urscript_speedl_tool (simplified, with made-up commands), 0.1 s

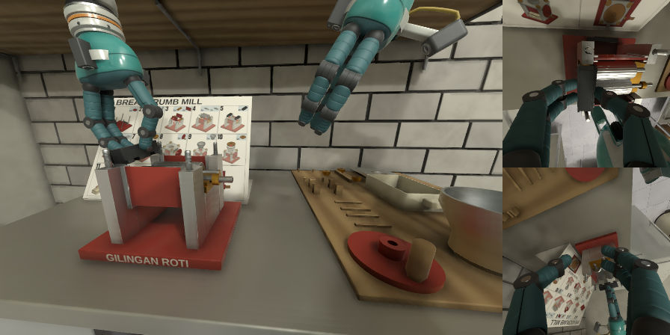R 92 -10 243, -39 91 15, -39 -1 -92, 43, tips 0 -30 145, 12 30 147, -12 30 146. L -191 28 274, 16 99 -1, 98 -16 -12, 21, tips 0 19 145, 12 -19 146, -12 -19 146. Base. Head -20 14. Camera 184, 0 24 97, 100 0 0

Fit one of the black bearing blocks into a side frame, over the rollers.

right: speedl(in_tool([0.000, 0.000, 0.000, 0.00, 0.00, 0.00]), a=5)
right: rq_move(168)
right: set_thumb([0.000, 0.000, 0.000])
right: set_index([0.000, 0.000, 0.000])
right: set_middle([0.000, 0.000, 0.000])
left: speedl(in_tool([0.007, 0.001, 0.006, -0.02, -0.17, -0.03]), a=5)
left: rq_move(243)
left: set_thumb([0.000, 0.000, 0.000])
left: set_index([0.000, 0.000, 0.000])
left: set_middle([0.000, 0.000, 0.000])
set_base([0.000, 0.000, 0.00])
set_head([0.00, 0.00])
